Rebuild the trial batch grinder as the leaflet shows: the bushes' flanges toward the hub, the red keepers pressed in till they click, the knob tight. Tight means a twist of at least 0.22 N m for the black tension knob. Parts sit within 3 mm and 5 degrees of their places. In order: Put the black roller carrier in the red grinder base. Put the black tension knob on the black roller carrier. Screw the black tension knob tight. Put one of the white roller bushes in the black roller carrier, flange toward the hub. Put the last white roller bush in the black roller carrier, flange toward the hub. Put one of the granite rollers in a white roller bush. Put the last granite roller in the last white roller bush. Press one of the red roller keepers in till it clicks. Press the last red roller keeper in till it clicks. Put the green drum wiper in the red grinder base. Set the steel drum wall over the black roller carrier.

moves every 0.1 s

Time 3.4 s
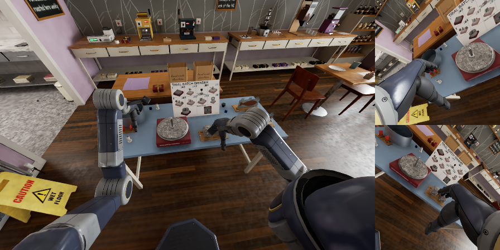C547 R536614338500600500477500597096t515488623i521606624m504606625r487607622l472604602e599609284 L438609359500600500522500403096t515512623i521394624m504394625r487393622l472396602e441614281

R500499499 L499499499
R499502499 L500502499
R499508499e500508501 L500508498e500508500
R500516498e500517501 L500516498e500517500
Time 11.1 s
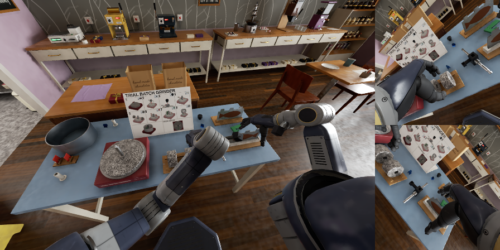C547 R574613341500600500445500584096t515488623i521606624m504606625r487607622l472604602e608607261 L514617326500600500523500403051t515486625i524420625m506419625r490460566l478461560e473620267

B535461495
B531465496
B526471497
B521477497
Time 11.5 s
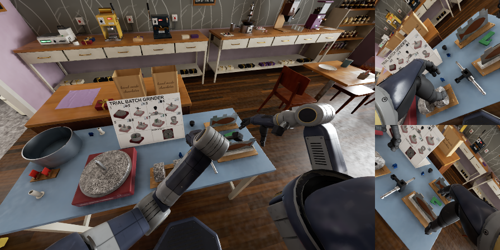C547 R574613340500600500445500584096t515488623i521606624m504606625r487607622l472604602e608607260 L513618325500600500523500403051t515486625i524420625m506419625r490460566l478461560e472620266

B516483498
B510489499
hold
hold
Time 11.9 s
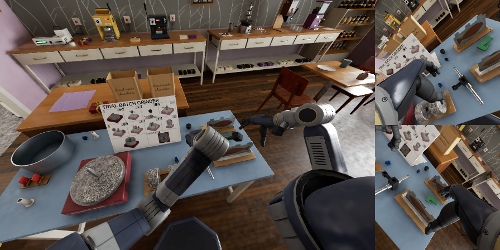C547 R574613340500600500445500584096t515488623i521606624m504606625r487607622l472604602e608607260 L513618325500600500523500403051t515486625i524420625m506419625r490460566l478461560e472620266

hold
hold
hold
hold
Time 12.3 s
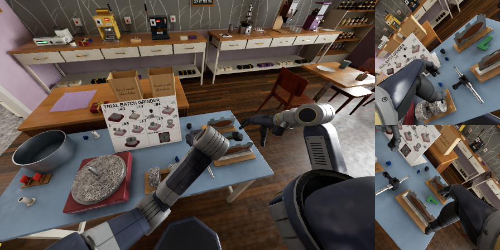C547 R575613341500600500445500584096t515488623i521606624m504606625r487607622l472604602e608607262 L514617326500600501523500403051t515486625i524420625m506419625r490460566l478461560e473620268

hold
hold
hold
hold
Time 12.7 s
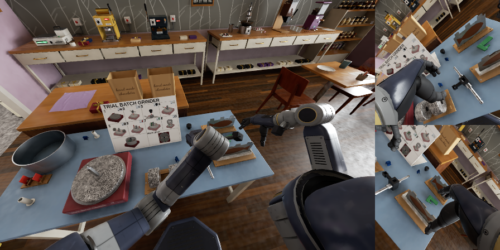C547 R575613341500600500445500584096t515488623i521606624m504606625r487607622l472604602e608607261 L514617326500600501523500403051t515486625i524420625m506419625r490460566l478461560e473620268

hold
Rr500499500
Ri501500500m501500500r500482501l500495503
Ri502500500r501452490l503467506
Ri502500500m502500500r502439461l507440489
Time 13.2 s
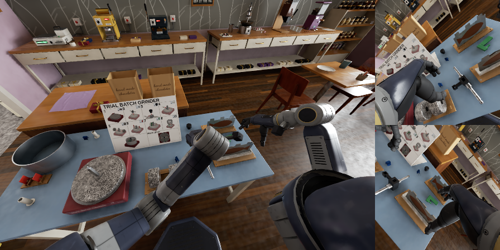C547 R575613341500600500445500584096t515488623i522605624m505606625r488582621l473593608e608607261 L514618326500600500523500403051t515486625i524420625m506419625r490460566l478461560e473620267

Rr502458450l507444459
Rl502473455
Rr501498482l501496474
Rl500501491
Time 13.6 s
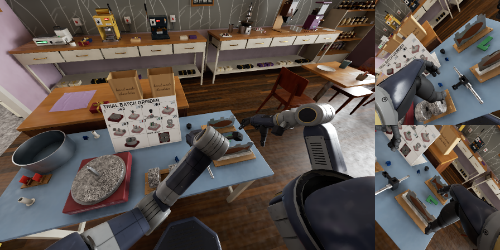C547 R575613341500600500445500584096t515488623i523606624m506606625r490540571l478539564e608607261 L514617326500600500523500403051t515486625i524420625m506419625r490460566l478461560e473620267

Rt500501500i500499500m500499500r500500495l501500496
R495502498r500500498l500501497 L493498497
R489505497501501498500t500503501i501497501m500497500 L484497494500501500500
R479509496502503497500t500503501m500496500l500500499 L471495489500503500500
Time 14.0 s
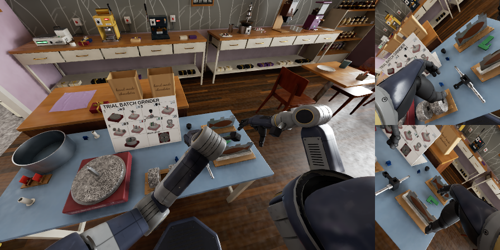C547 R572614341501600500446500584096t515489623i523604625m506605625r490540566l478539560e607608261 L511617325500600501523500403051t515486625i524420625m506419625r490460566l478461560e471621267

R471513495502504496500t500506501i500495501 L458494485500504500500
R466516493503504495500t500504501m501500500 L451493484500504500500e484513484
R465517493503504495500t500508502i500496501m500497501r500500499 L449493485500503500500e493512479
R465517494503504495500t500502500i500499500m500497500 L449494487500503500500e496510480
